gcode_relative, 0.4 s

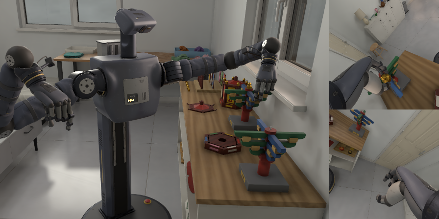R 341 -401 332, 1 -1 -100, 82 57 0, 29, tips 15 16 125, 15 77 126, 7 43 74, -10 40 66, -22 39 59. L 495 356 337, -1 0 -100, -55 83 1, 23, tips 15 -25 124, 24 -62 125, 7 -64 125, -10 -43 56, -22 -41 51. Base. Camera 1184 -626 694, -76 55 -35, 58 81 3

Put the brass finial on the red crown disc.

T2 G91 G1 X38.0 Y-12.2 Z-16.6 A-0.3 B-0.1 C16.4 S7.8
